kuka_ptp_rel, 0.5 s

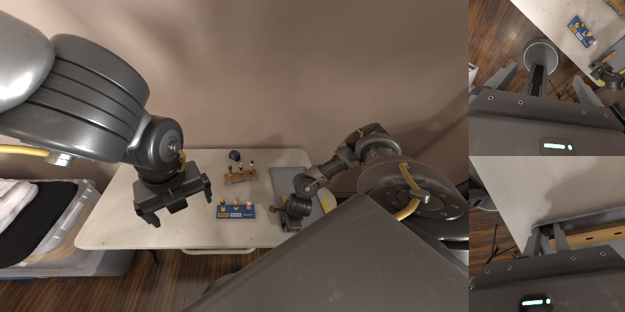R joints 59 60 -123 120 -38 -40 -109, 244 -375 19, 0 0 -100, 89 -45 0, 26. L joints 144 -6 -114 126 -35 27 -136, 317 -10 430, 0 0 -100, 0 -100 0, 110. Torso joints 824. Base. Camera 120 -38 780, 60 -32 -73, -47 -88 0

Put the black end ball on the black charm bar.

R: PTP_REL {A1 0.10, A2 0.04, A3 0.00, A4 0.08, A5 -0.12, A6 0.06, A7 0.04}
R: GRIP(0.3)
